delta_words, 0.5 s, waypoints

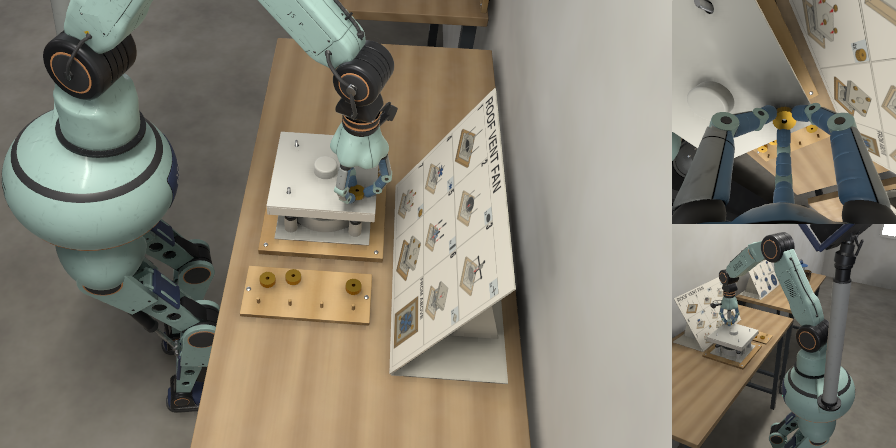R 49 936 864, -1 100 -1, 41 -1 -91, 21, tips 0 -18 146, 16 10 146, -17 9 146. Base. Camera 1071, 1 77 64, 100 -1 0

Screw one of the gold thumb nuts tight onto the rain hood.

R right 1 tipnear 1 cw 68 tipright 1 close 14t501510496i485493493m513493494 B500500500
